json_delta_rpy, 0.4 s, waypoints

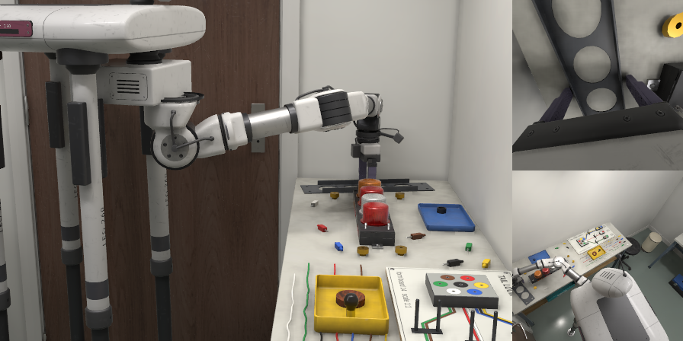R 582 531 876, 1 -1 -100, 39 -92 1, 98. Base. Camera 906 -1405 1389, -31 92 -24, 95 32 0

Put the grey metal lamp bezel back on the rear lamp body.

{"arm": {"position": {"x": 0.0, "y": -0.1, "z": 0.1}, "rotation": {"roll": 0.0, "pitch": -0.2, "yaw": 0.0}, "grip": 0.67}}
